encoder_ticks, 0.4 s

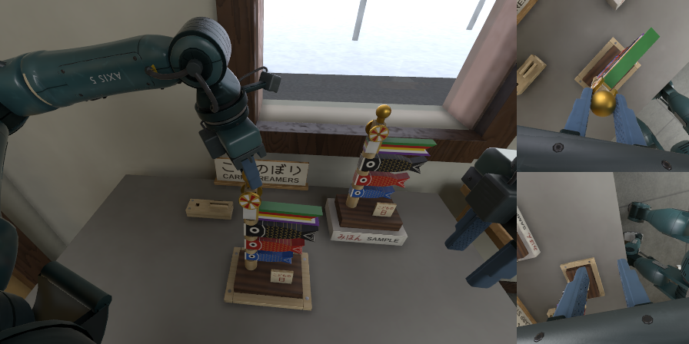R joints 121 41 -102 119 -63 84 144, 355 -121 336, -3 6 -100, -94 -35 1, 37. L joints 103 60 -85 126 -82 86 28, 391 189 325, 21 -17 -96, -63 -78 0, 27. Torso joints 406. Base. Camera 107 37 594, 70 34 -63, 43 -90 0
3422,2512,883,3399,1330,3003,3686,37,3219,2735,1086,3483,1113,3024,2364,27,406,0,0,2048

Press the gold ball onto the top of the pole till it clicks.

3421,2511,883,3396,1330,3003,3685,37,3206,2738,1080,3486,1099,3014,2363,0,405,0,0,2048
